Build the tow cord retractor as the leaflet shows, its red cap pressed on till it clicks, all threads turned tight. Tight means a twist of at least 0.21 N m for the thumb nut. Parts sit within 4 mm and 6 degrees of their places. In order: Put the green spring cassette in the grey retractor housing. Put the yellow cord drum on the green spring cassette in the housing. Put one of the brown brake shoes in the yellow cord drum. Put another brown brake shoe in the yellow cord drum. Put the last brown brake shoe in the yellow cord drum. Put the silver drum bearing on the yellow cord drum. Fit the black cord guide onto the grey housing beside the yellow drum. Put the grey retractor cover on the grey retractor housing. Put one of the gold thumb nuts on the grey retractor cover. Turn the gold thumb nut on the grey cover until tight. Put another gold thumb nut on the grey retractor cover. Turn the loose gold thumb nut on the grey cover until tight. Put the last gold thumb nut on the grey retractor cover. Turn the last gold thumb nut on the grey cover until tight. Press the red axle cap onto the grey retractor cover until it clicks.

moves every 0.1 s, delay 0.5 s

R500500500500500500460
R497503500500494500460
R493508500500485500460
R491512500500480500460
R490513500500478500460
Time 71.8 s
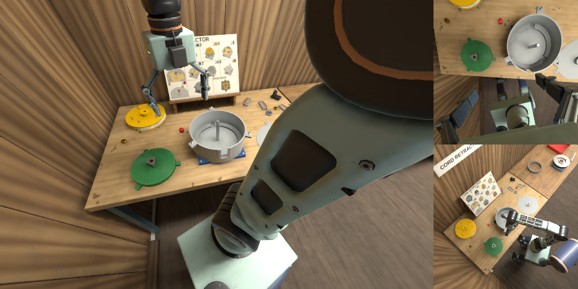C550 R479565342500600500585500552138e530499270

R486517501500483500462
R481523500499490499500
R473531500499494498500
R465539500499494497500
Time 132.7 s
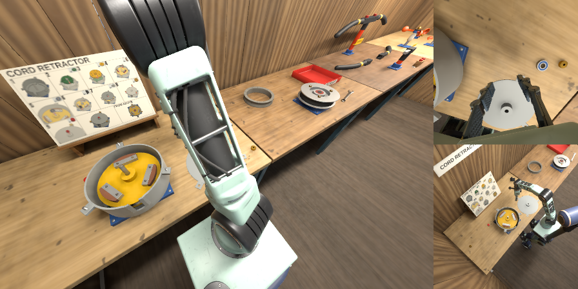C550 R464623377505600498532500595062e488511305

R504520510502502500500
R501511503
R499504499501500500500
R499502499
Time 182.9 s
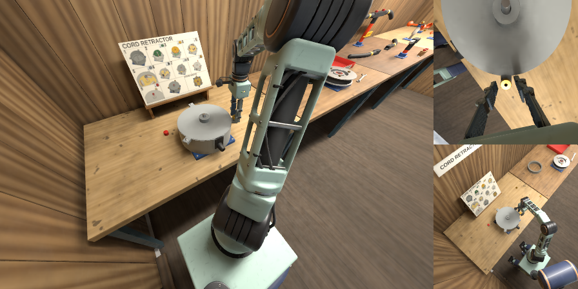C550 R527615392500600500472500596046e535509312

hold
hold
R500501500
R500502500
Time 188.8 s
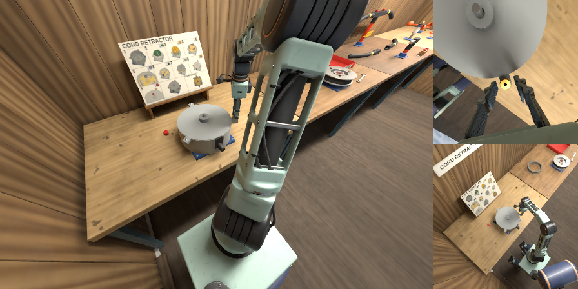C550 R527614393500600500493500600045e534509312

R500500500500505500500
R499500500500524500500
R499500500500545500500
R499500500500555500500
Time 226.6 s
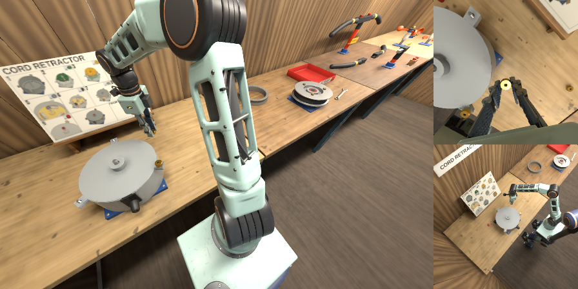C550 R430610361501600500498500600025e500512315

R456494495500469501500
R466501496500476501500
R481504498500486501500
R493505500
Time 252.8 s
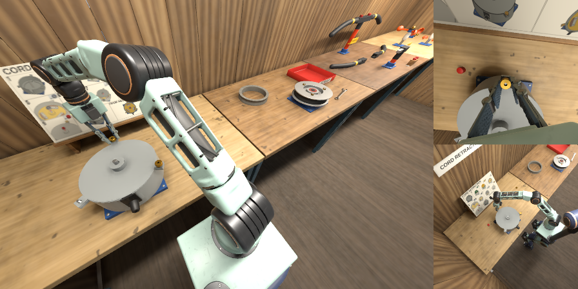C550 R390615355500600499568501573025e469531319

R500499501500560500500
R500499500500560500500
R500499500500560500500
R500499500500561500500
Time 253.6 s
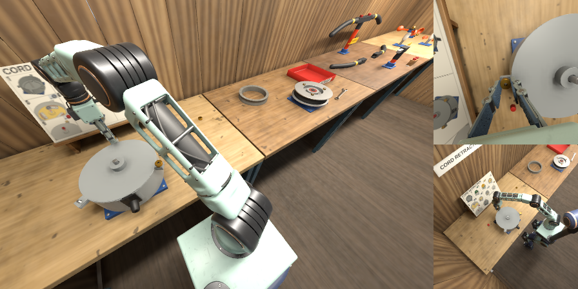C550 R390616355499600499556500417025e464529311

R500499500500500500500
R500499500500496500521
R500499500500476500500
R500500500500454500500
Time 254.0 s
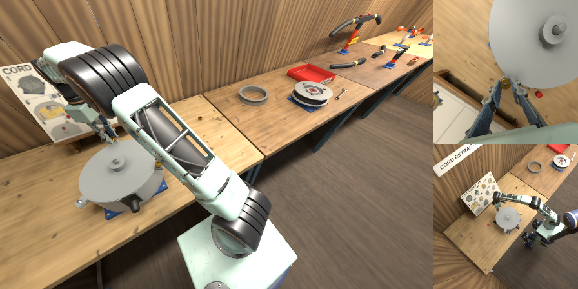C550 R390616355500600499494499400025e462529307

R500501500500444500500
R501500500500442500500
R501500500500442500500
R500500500500441500500e508501512
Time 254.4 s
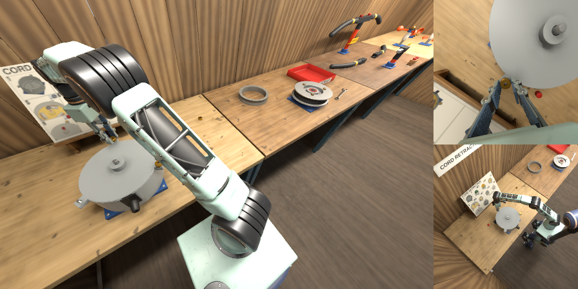C550 R389615355500600499501499400032e462529307

R500500500500442500500
R500500501500442500500
R500500500500441500500
R500500500500442500500
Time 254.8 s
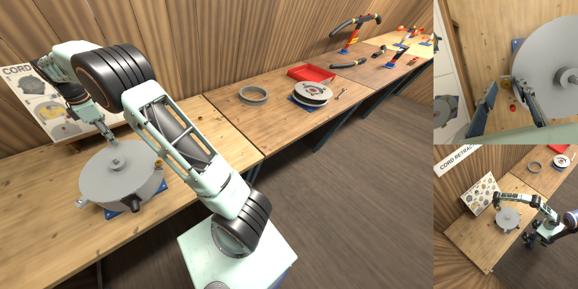C550 R390615355500600499574500433046e464529311

R500500500500442500500
R500501500500443500500
R500500500500443500500
R500500500500442499500
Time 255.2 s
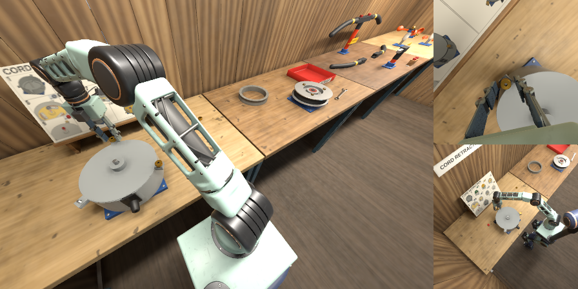C550 R389615355500600500599500515046e467529315

R500500500500442499500e505507512
R500500500500446500471
R501500501500466500500
hold
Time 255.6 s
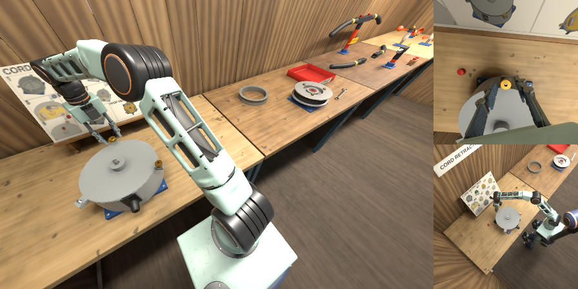C550 R389616355499600500552501585046e469530319

hold
hold
hold
R499500501500504500500
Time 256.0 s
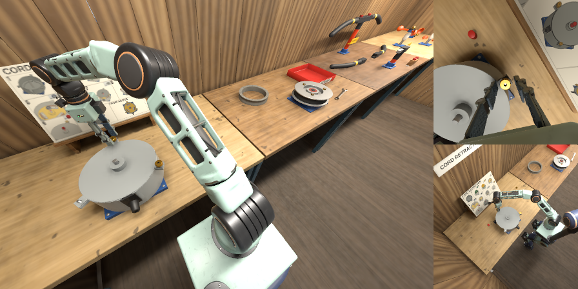C550 R389615355500600500474500597042e471533324

R499500500500525501500
R499500500500547501500
R499500501500558500500
R499500501500559500500
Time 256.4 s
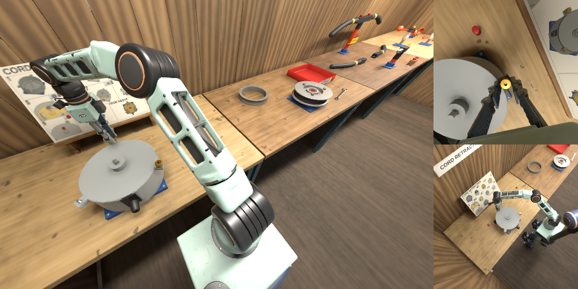C550 R390615355500600499471501596027e471533324

R499500501500559500500
R499500501500560500500
R499500501500559500500
R499500501501560500500
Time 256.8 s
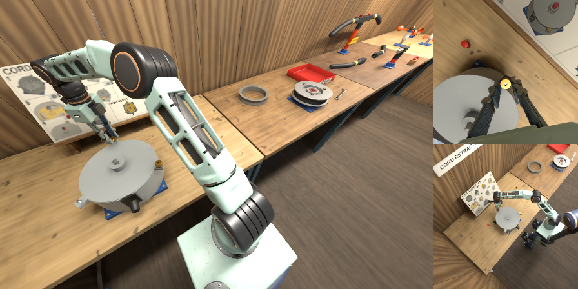C550 R390615355500600499517501599027e471532322

R499500501501560500500e497497492
R499500501501560500500
R500500501500559500500
R500500500500555500500
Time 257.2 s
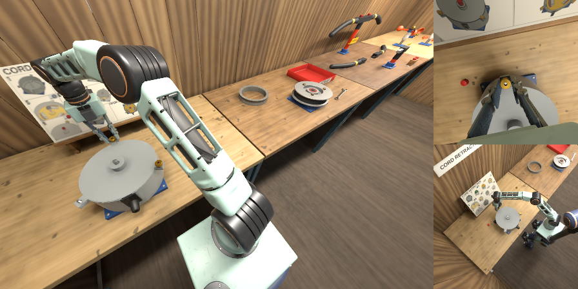C550 R390615355500600499587500550027e468530318

R499499499500534500500
hold
hold
hold
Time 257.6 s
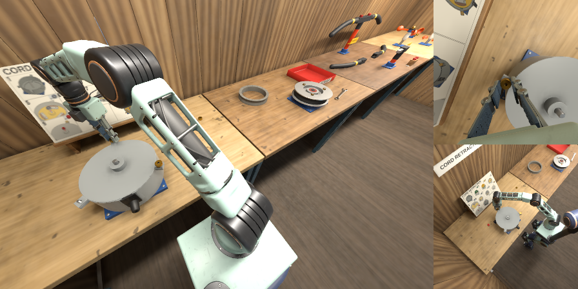C550 R390616355500600499593500463027e466529314

hold
R500499500501516500500
R500499500500528500500
R500499500500522500500
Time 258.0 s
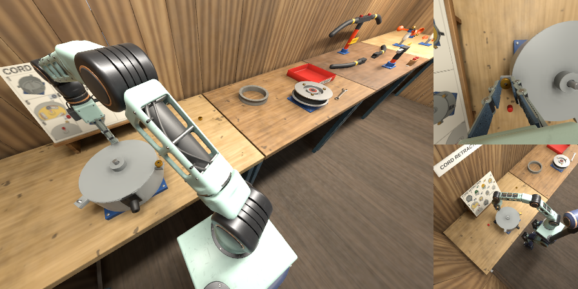C550 R390616355500600499571499430026e464529311

hold
hold
hold
R500500501500515500500
R500500500500527500500
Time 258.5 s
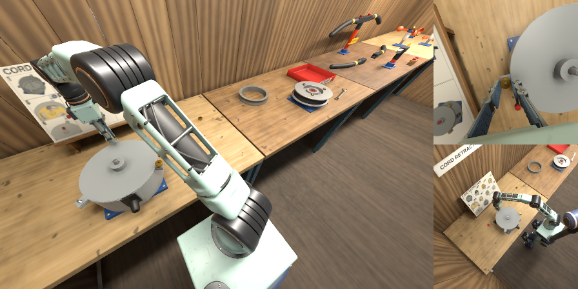C550 R389616355500600499553499415027e464529310

R500500500500521500500
hold
hold
hold
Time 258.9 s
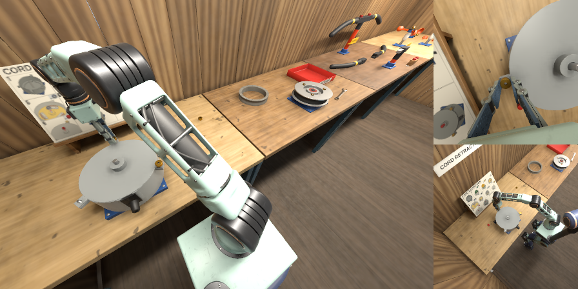C550 R389616355500600499548499412027e464529310

R500500500500514500500
R500500500500526500500
R500500500500520500500
R500500500500508500500
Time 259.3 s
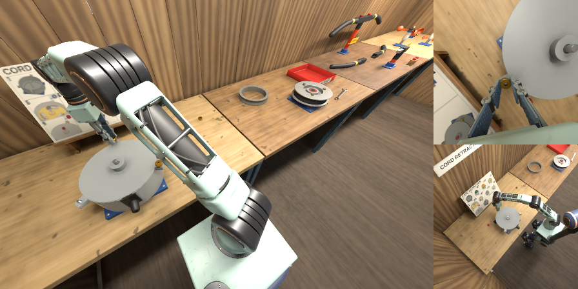C550 R389616355500600499525499403026e463529309

hold
hold
R500500500500501500520
hold
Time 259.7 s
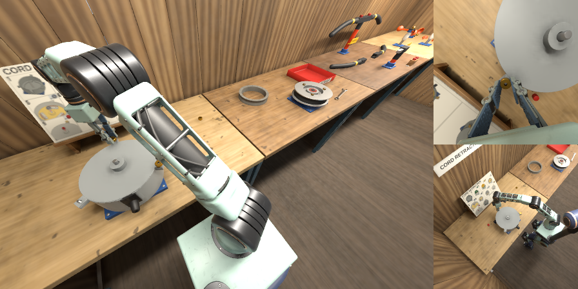C550 R389616355500600499503499400026e462529308

hold
hold
hold
hold
hold
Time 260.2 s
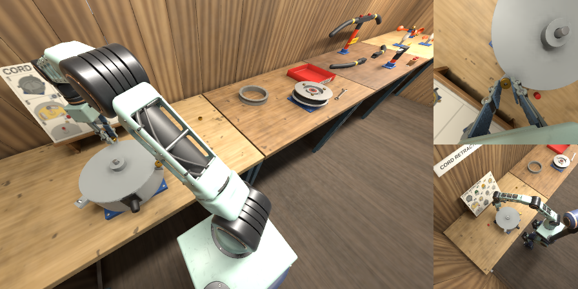C550 R389616355500600499501499400026e462529308

hold
R502484501
R507471505500499500503
R523479518500494500500
R539499531500490499500
R547511539500488500500
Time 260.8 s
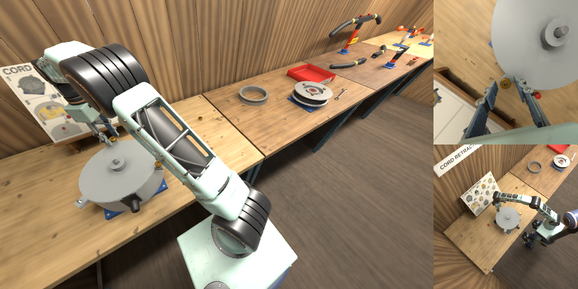C550 R389616355500600499500499400046e462529308

R548514538500487500500
R547515537500487500500
R546515537500488499500
R547514537500488499500e521501519
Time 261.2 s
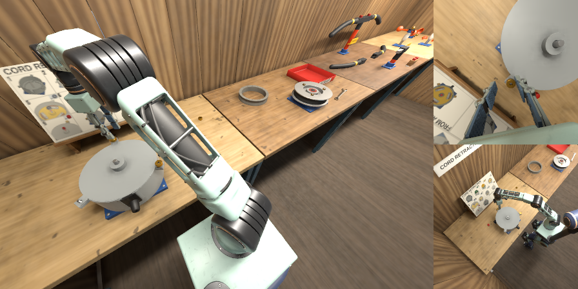C550 R396608360500600500506500400049e465526308

R546514537501488500500
R548515538501488500500
R546515537500488500500
R547516538500487499500
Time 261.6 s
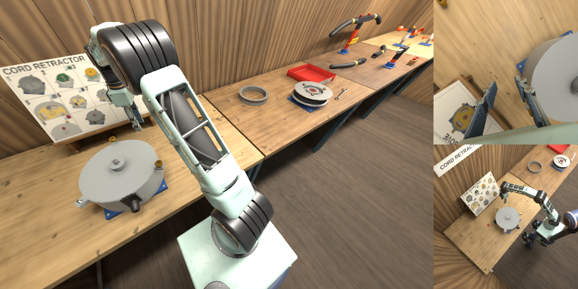C550 R417614377499600499525499403049e475523314

R547515538501487499500
R547514537501488500500
R547515537500488500500
R546515537500488500500
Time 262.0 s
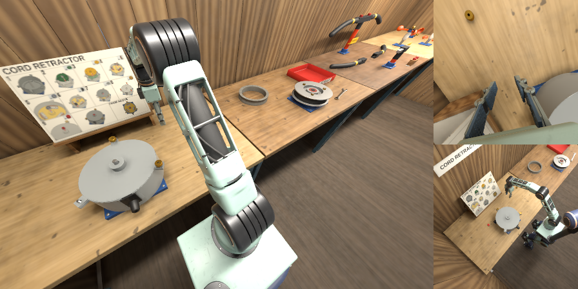C550 R437620393500600500542500409049e484523323

R545515537501488499500
R541518533501489499500
R532521526501491500500
R518516514501495500500
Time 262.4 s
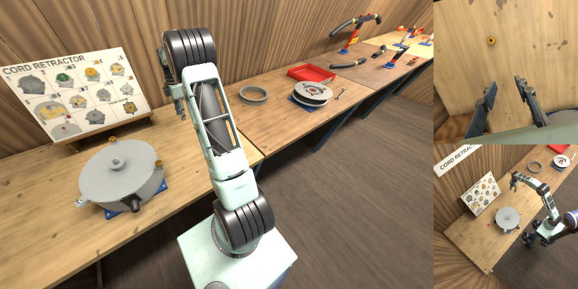C550 R457627410500600500558500419049e491528333

R506509505
R499504500
hold
hold
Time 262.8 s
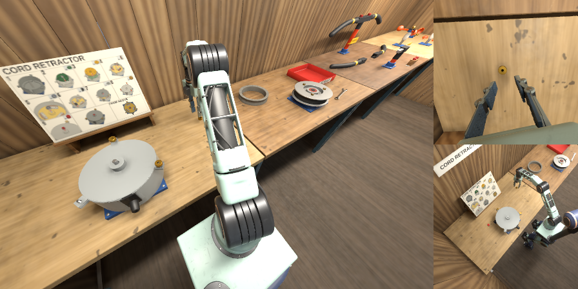C550 R475634425500600500571500430049e499537343

R500500500
hold
hold
R498507502
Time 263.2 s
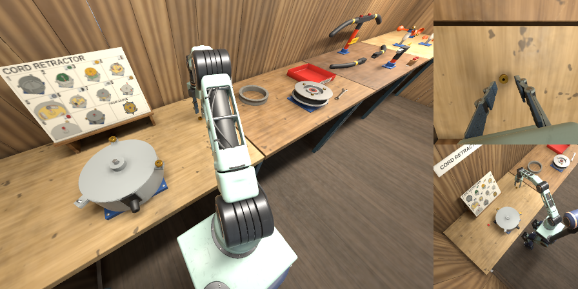C550 R478638427500600500573500432049e501541346

R497513505499500500500
R497516504
R499515502
R500512500
R500510500
